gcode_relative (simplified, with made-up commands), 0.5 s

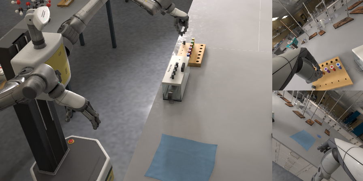R 520 -498 303, 0 0 -100, 100 0 0, 104, tips 9 -10 133, 25 112 135, 7 113 135, -11 113 131. L 725 444 187, 1 0 -100, -97 -24 0, 0, tips 17 -39 134, 18 -63 135, 7 -48 68, -11 -46 60. Base. Camera 1076 -1347 1184, -28 74 -61, 95 28 -9

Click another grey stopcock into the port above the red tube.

T1 G91 G1 X0.0 Y-0.4 Z-0.2
T2 G91 G1 X10.8 Y-108.2 Z35.5 A0.2 B-0.1 C1.3 S0.0
T2 M100 (thumb) 0.9 -7.8 -3.9
T2 M100 (index) 2.1 8.2 -5.2
